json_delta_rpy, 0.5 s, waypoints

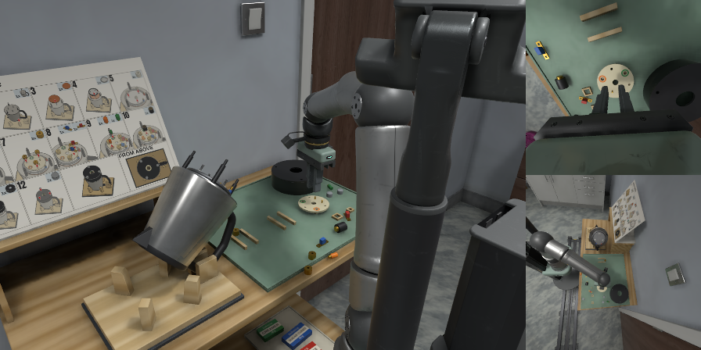R 448 -250 84, 0 1 -100, 99 -16 -1, 18. Base. Camera -241 482 620, 70 -56 -45, -63 -78 0

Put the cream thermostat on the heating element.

{"arm": {"position": {"x": 2.2, "y": -7.2, "z": -17.8}, "rotation": {"roll": -0.3, "pitch": -0.2, "yaw": 0.0}}}
